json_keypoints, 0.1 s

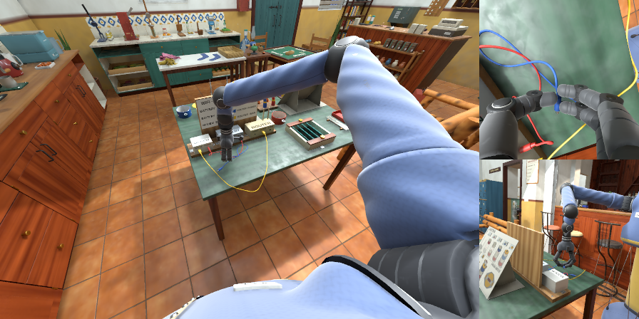R 785 -118 51, 0 0 -100, -95 31 0, 1, tips 0 -14 160, 15 6 161, -15 11 161. Base. Camera 136 -24 708, 67 -17 -72, -24 -97 0
{"arm": {"points": [785.3, -117.7, 171.3, 794.9, -121.0, 51.3, 775.4, -114.7, 51.3], "thumb": [0.0, -14.3, 159.6], "index": [15.2, 6.1, 161.2], "middle": [-15.2, 11.5, 160.6]}, "base": [0.0, 0.0, 0.000]}

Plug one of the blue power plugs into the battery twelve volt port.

{"arm": {"points": [798.6, -121.1, 180.6, 807.9, -126.8, 60.7, 790.9, -116.2, 60.5], "thumb": [0.0, 4.3, 147.0], "index": [15.2, -10.3, 150.7], "middle": [-15.2, -3.9, 152.0]}, "base": [-0.1, 0.0, 0.000]}
